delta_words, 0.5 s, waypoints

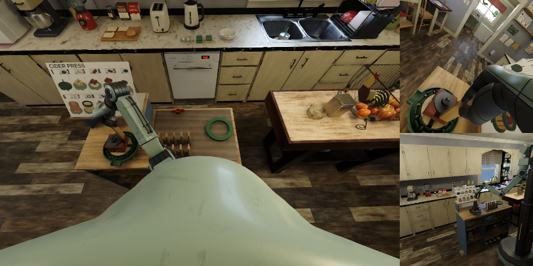R -457 652 425, -4 100 0, -100 -4 8, 0, tips 19 44 148, 23 67 150, 8 54 77, -13 51 68. Base. Camera 1743, 0 87 50, 100 0 0

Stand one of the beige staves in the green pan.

R left 104 down 1 near 12 cw 1 tipleft 1t502510497i501491497m500500500r500500499 B500500500
